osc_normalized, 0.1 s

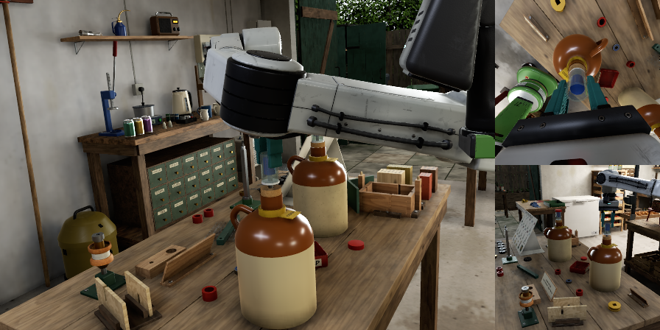R 741 -221 344, 0 0 -100, 66 -75 0, 37. Base. Camera 564 640 551, 24 -94 -24, -97 -23 -8

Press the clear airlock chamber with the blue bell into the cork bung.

[0.001, 0.000, -0.033, 0.000, 0.000, 0.000, 0.48, 0.000, 0.000, 0.000]
